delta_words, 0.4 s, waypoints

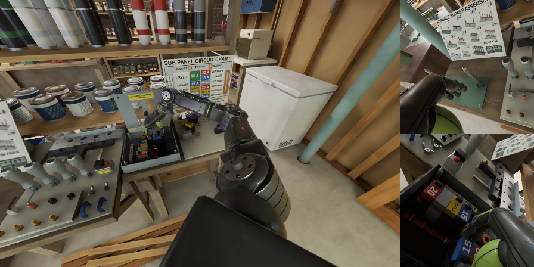R -224 449 518, 1 100 2, -95 2 -30, 34, tips 15 23 124, 23 72 125, 6 72 125, -10 43 56, -22 42 51. L -550 210 60, 0 100 0, 88 0 -48, 96, tips 15 12 123, 21 -106 124, 4 -106 125, -13 -107 122, -28 -104 102. Base. Head -61 40. Camera 1355, 0 64 77, 100 0 0

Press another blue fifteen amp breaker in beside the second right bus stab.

R down 6 tipaway 0 close 15t503530490i498484496m499485495r501499500l501499501 L right 0 tipaway 0 B501500500
